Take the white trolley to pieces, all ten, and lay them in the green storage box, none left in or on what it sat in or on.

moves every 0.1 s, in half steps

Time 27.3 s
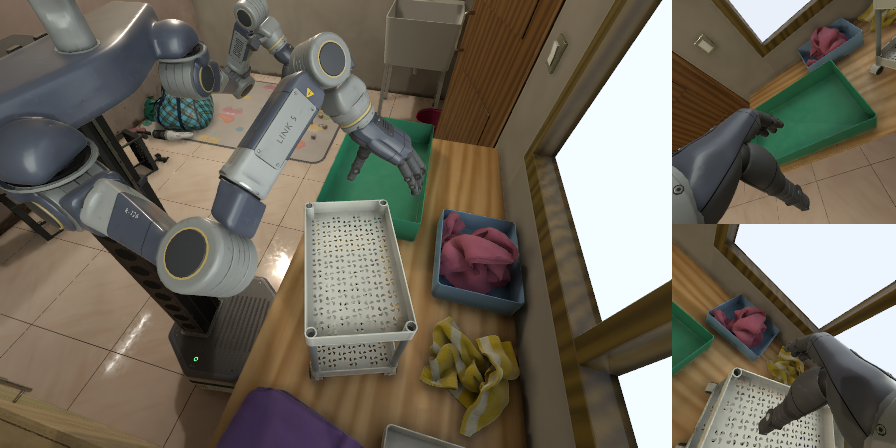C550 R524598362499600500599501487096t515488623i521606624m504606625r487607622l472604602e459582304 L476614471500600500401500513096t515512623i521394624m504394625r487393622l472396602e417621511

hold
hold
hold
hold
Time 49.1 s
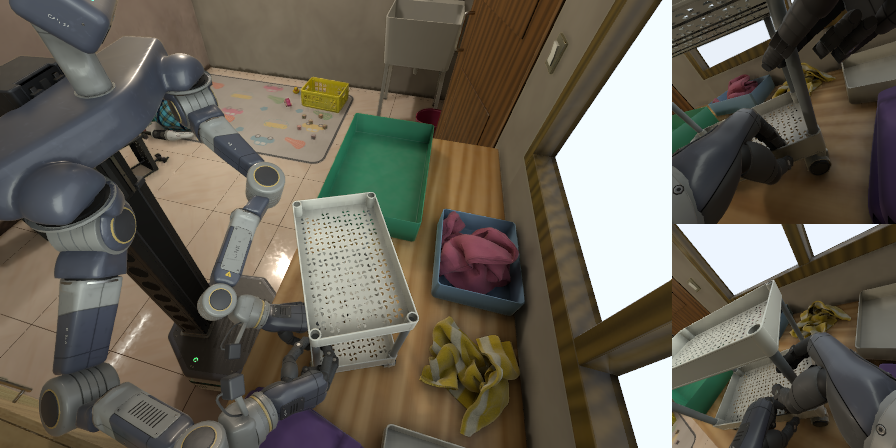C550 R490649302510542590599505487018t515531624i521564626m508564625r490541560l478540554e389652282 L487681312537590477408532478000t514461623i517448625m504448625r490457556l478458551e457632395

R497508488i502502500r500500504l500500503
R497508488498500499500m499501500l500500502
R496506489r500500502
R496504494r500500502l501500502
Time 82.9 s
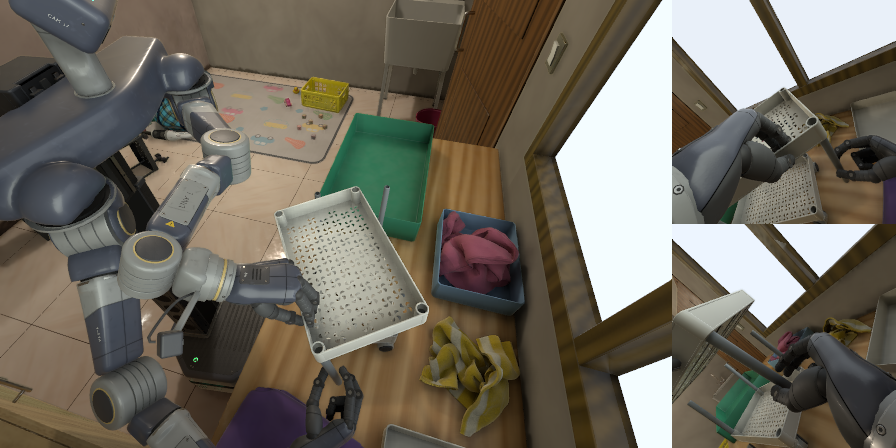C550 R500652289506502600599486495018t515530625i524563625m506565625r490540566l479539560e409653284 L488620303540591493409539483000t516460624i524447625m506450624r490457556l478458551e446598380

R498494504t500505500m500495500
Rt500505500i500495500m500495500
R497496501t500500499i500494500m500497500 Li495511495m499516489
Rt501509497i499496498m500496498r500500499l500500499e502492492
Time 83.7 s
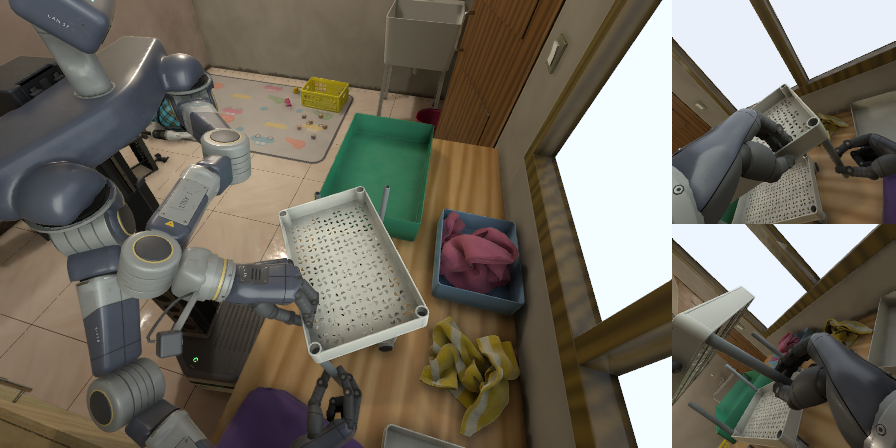C550 R501652289506502600599486495008t514535624i523557625m506559625r490540563l479539557e409652283 L488620303540591493409539483000t517460624i527448625m506449624r490457556l478458551e446598380

R498502508504492502500t505533484i497484493r500500497 Lt499471485i494511495m498517488
R498504514506484501500r500500497l501501498
R497508521513480502500r500500497l500500498
R497510525514476502500l500500498 Lt499472486i495515493
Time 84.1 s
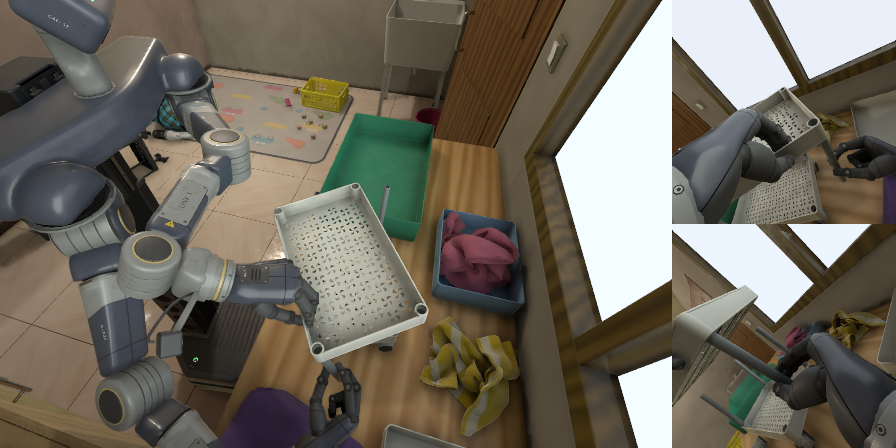C550 R500653292495496600599487504007t515536624i523558625m506559624r490540560l479540554e415650284 L488620303540591493409539483000t516460623i524446625m506450624r490457556l478458551e446598380

R498508528514474502500i498483493r500501497l500500498
R495506524513480502500 Li496517491m498516489
R492504516510500502500
R491504509508520506500r499501499l500501499 Li497519490m498515490
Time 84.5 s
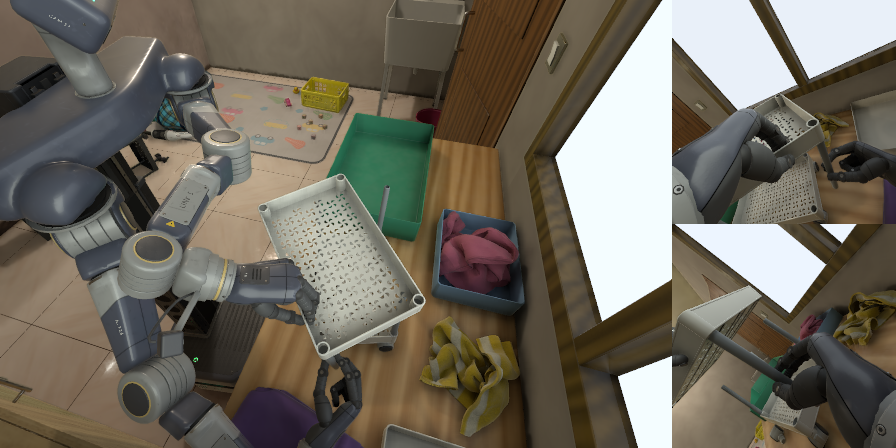C550 R500655296484487598598488514007t516536624i524558625m506559624r490541557l479539552e421650286 L488620303540591493409539484000t516460624i520446625m506450623r490457556l478458551e445598380

R489502504507532508500 Li498520490
R489500504505534509500e417552520 L496496503
R491500505504536511500r500502499l500501499e423546527 Li497517492
R494502504504536511500t504530485m499486493e431544538 L498496504500500500500i496514494
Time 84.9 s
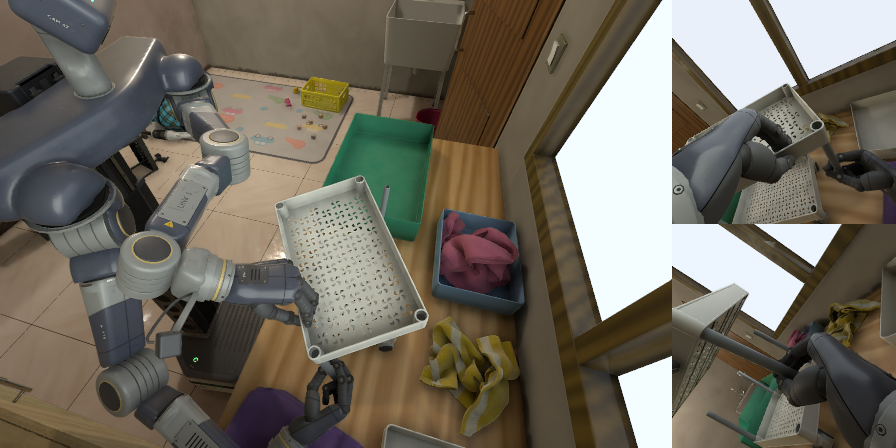C550 R499655296510482598599494489000t515548620i523552624m505552621r490542557l478541551e403662291 L488620303540591493409539484000t516461624i525449624m507450623r490457556l478458551e445598380

R494502504505534509500t504520489i497487494m500492496l500501499 Lt499470485i496511495m498516490
R493502506505534509500 L498498504
R491500505505536509500t504520489 Li497514493
R494500504504524506500t503521489m500492497
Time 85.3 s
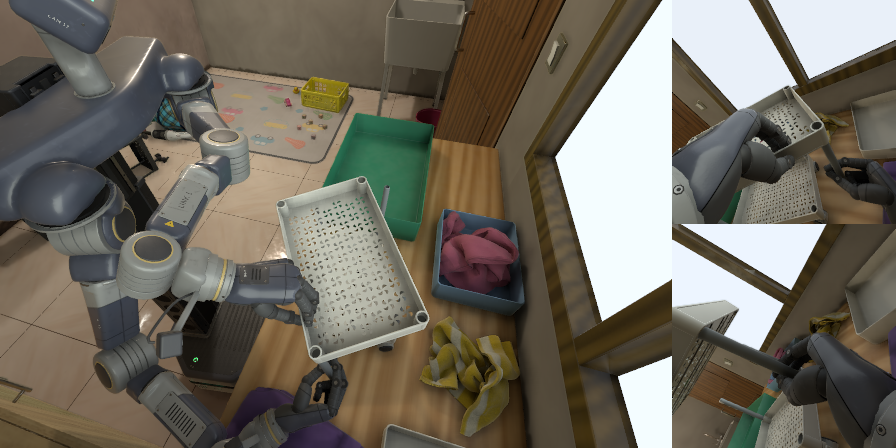C550 R499656296537481591593502462000t516548620i525552624m506550621r490543556l478542551e391671304 L488620303540591494409539484000t515461624i523448625m506450624r490457556l478458551e445598380

R499500502501498498500
R504500502498476495500i495486494
R504502500495468491500t502522488i495485494m498492496e544462439
R504500500495466491500
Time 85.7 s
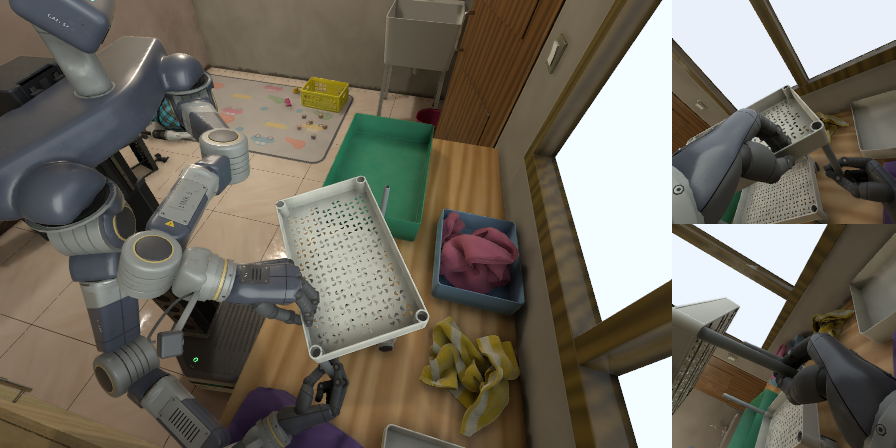C550 R499656296526481595596499473000t517548621i522554625m506550622r490543556l478542551e395667298 L488620303540591494409539484000t515461624i523448625m506450624r490457556l478458551e445598380

R504498502495468491500i498483493m499492496
R504498502497470492500t504522488
R504500502497474492500m500492496
R504500502498480495500t502524487
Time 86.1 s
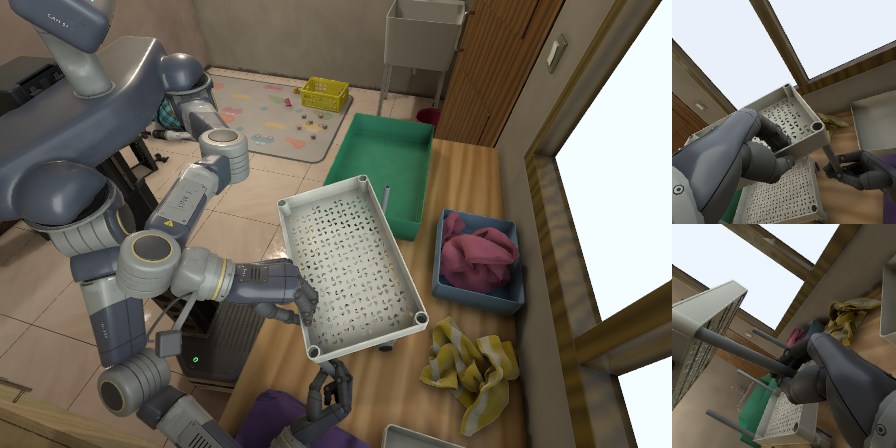C550 R499656296503483599600492496000t518549620i528550624m506548621r490543556l478542551e408659289 L488620303540591493409539484000t515461624i523448624m506450624r490457556l478458551e445598380

hold
R496498503501498498500i492486493
Rt503523487i492485493m500496498
hold
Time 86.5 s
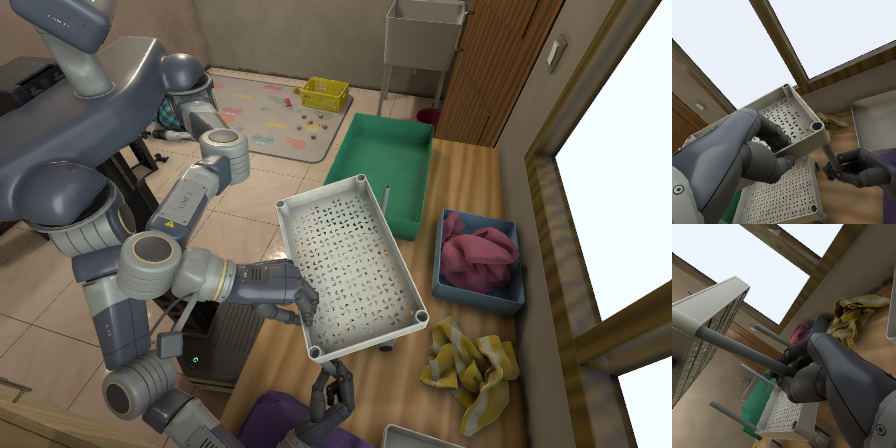C550 R499656297498484599600491500000t516550620i526552624m505544619r490543556l478542551e410657288 L488620303540591494409539484000t515461624i523448624m506450624r490457556l478458551e445598380

R498498499500500500500t502514493i496490496m500498499
R496498494496502500500t502502499i507493497m501500500
R494496488488504501500t502499500i509496498m500502501
R490492484484504501500t501497501i504500499m500503501
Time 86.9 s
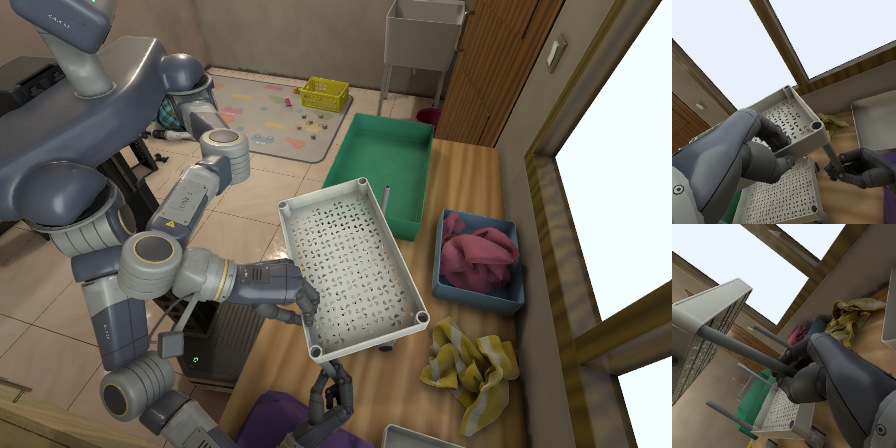C550 R499656295500488599600491499000t517549621i527553625m505544619r490543556l478542551e409657287 L488620303540591494409539483000t515461624i523448624m506450624r490457556l478458551e445598380

R488490483482504500500t500496500i502502499m500504500
R490490484482504500500t499491501i501506499m500509501r500499501l500499501
R493492488484504501500t498481503i499514500m500516504r500500503l501497503
R496492489487504500500t498481503i497512501m501518505r500498506l500499504 Lt498470485
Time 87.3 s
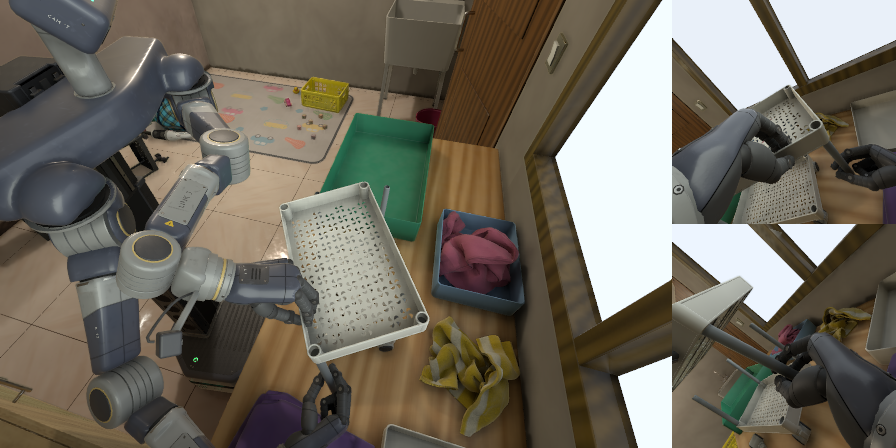C550 R497655291504502600600492497000t517541621i529560624m505553621r490542557l478540552e406654285 L488620303540591493409539484000t515461624i523448624m506450624r490457556l478458551e445598380

R498490490489502499500t498486502m501514504r500499503l501499503
R500488487489502499500t499493502i497503501m501508503r500497504l501500505e499480484
R501486485488504501500t500496501i498501500m501504501r500498504
R501488489489504499500t500498501l500500504
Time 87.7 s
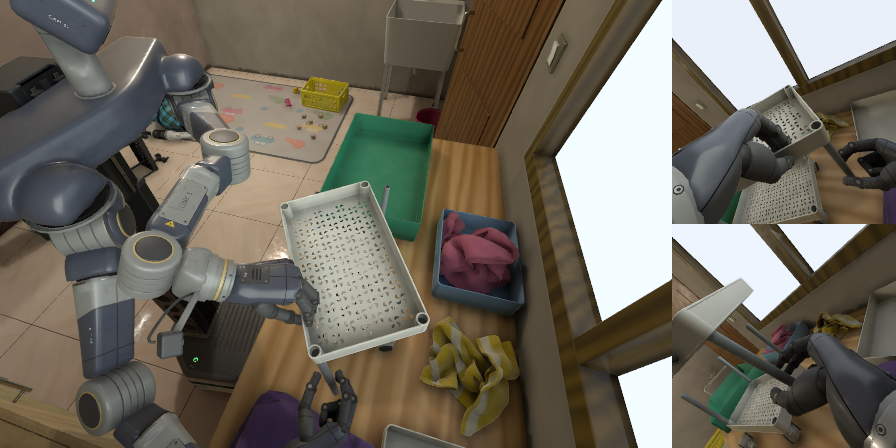C550 R498654287506510599600492495026t515526624i525568625m506567625r490540563l479539557e405651282 L488620303540591493409539484000t515461624i523448624m506450624r490457556l478458551e445598380

R500492496491502500500i499500500m500501500
R499494497r500501501
R497498501500500500500r500501501
Rr500501501
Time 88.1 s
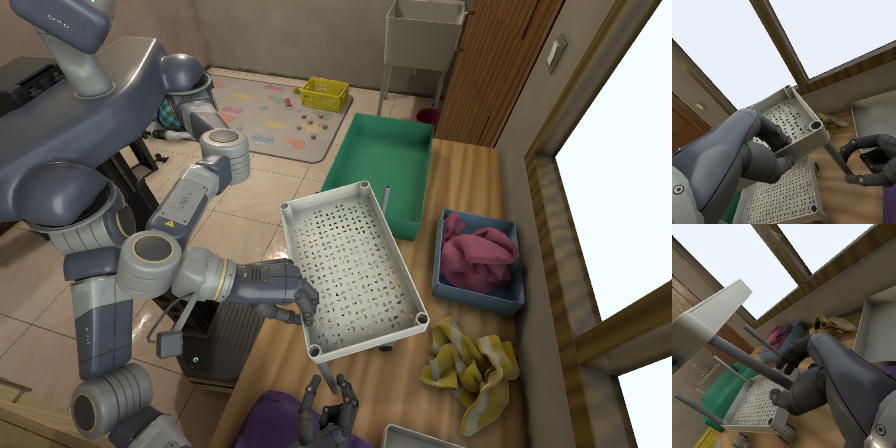C550 R498653286507514599599492494027t515525625i524568625m506568625r490540565l478539559e405650281 L488620303540591493409539484000t515461624i523448624m506450624r490457556l478458551e445598380

hold
Rt500506500i500496500m500495500
R498500504501500498500
R500500504t500506500i500496500m500495500
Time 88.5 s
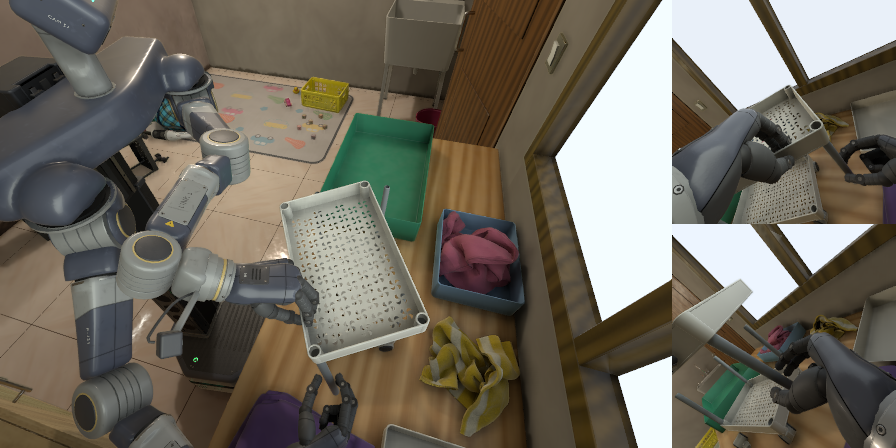C550 R498653286507513599599491494020t515529625i524565625m506564625r490540566l478539559e405650281 L488620303540591493409539484000t515461624i523448624m506450624r490457556l478458551e445598380

Rt500505500i500495500m500495500
Rt500505500m500495500
R496496503t500505500i500495500m500495500
R496494503t500500499i500495500m500500499
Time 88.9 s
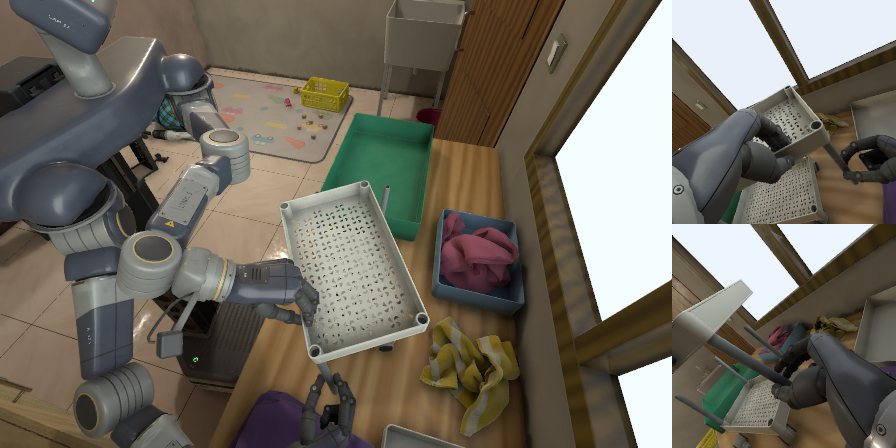C550 R498653286507513599599491494012t515533625i524561625m506561626r490540566l478539559e405650281 L488620303540591493409539484000t515461624i523448624m506450624r490457556l478458551e445598380

Rt500500499i499495500
Rt501511497i499497499m500495498
Rt502523493i498493497m500489497r500500497l501500498
Rt504532487i498489494m499486494
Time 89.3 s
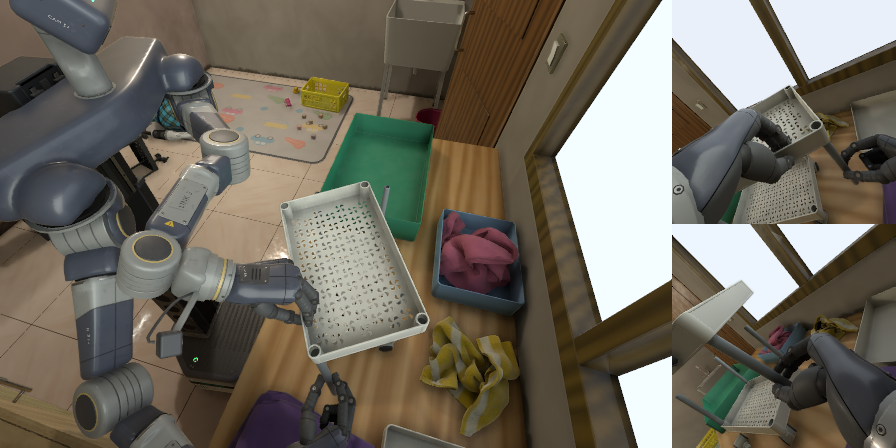C550 R498653286507513599599491494010t514534625i524559626m506560625r490540565l478539559e405650281 L488620303540591493409539484000t515461624i523448624m506450624r490457556l478458551e445598380

R498500504503500499500t505534485i497485494m499483492r500500497l501500497
R498502510506498501500t505533484i497484493m499482491r500500497
R497504516512496503500t505533484l501500498
R495506524518490504500r500500497l500500498
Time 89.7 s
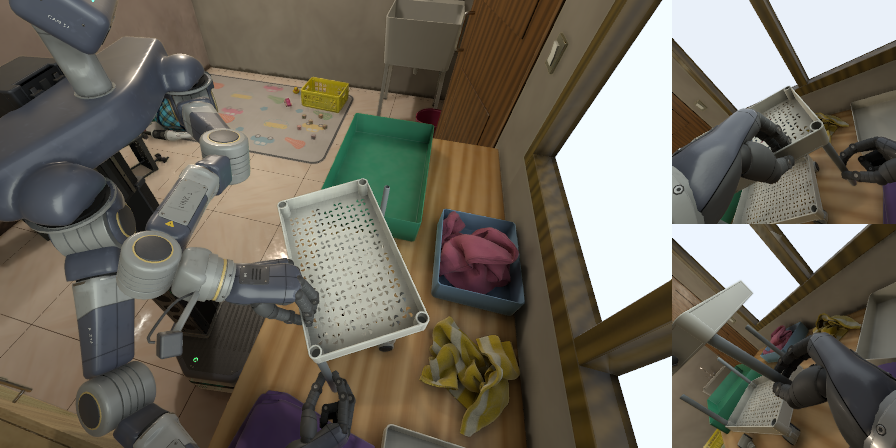C550 R498654288505508600600492495008t515536624i524559625m508560625r490540561l479539556e406652282 L488620303540591493409539483000t515461624i523448624m506450624r490457556l478458551e445598380

R495508529522484504500
R496508531522478504500r500501497l500500498
R498506528519474502500
R499504520511472501500r500501498l500501498
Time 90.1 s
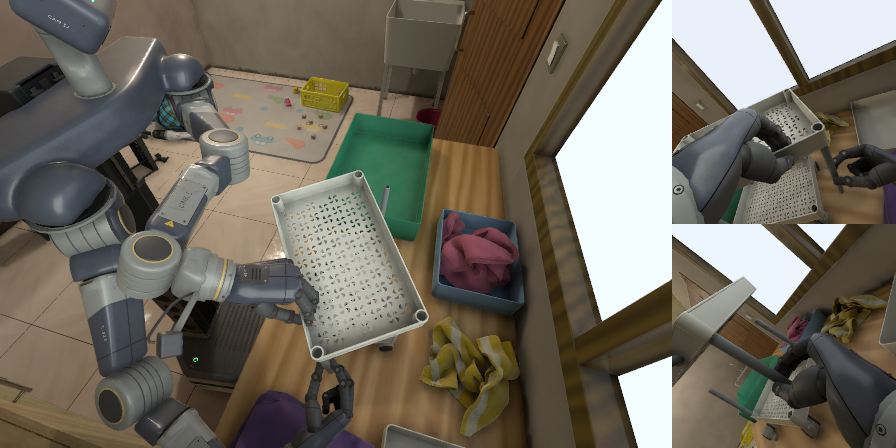C550 R497655293490492599599494510009t515535624i524559625m508559625r490541558l479540553e414651284 L488620303540591494409538483000t515461624i523448625m506450624r490457556l478458551e445598380

R498504513504482500500
R497502507502504501500i497485494r499501498
R491502505503524504500 Lm499515490
R488502503503532508500m497483491l500501499e419546512
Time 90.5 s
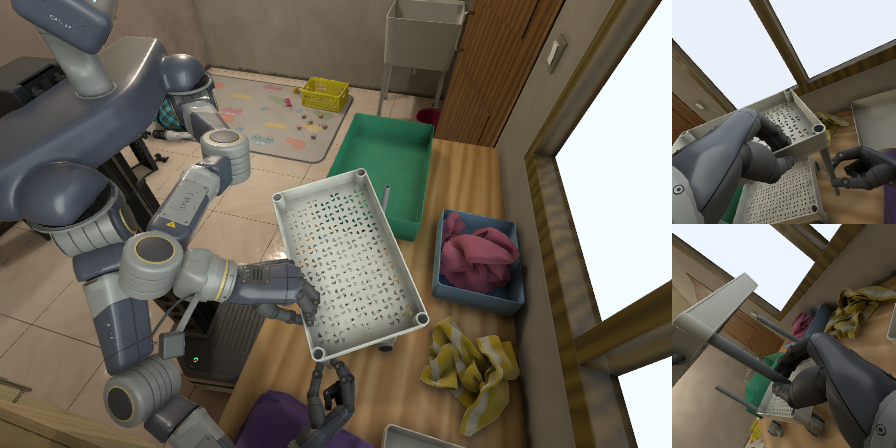C550 R497656295491489599599495509009t515535625i524559625m508559625r490542557l478541552e413653286 L488620303540592494409538484000t515461624i523448625m506450624r490457556l478458551e445598380

R490502502503536508500e420542519
R494502504503536508500m497482491r500502499l500501499
R493504506503536508500
R493504506503536508500
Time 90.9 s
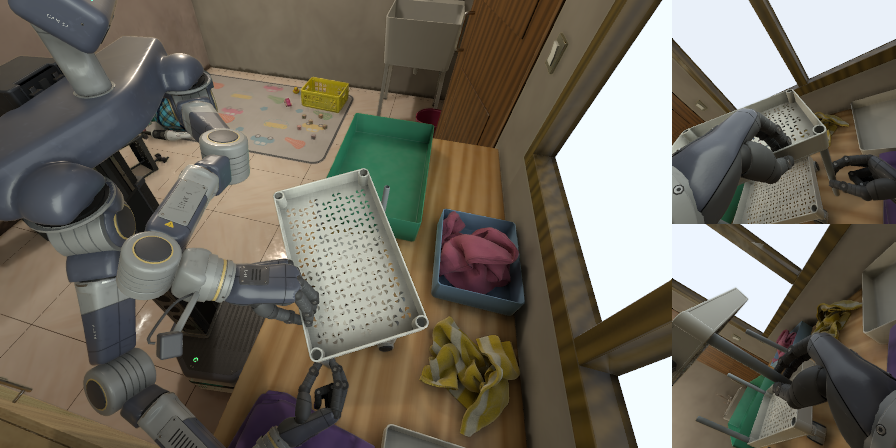C550 R496657295518487598598501482008t515536624i524559625m506560625r490543556l478542551e396663292 L488620303540591494409539484000t514461624i523448625m506450624r490457556l478458551e445598380

R494504504502526505500
R499502502500500500500
R504504502497478496500
R506502501496470494500
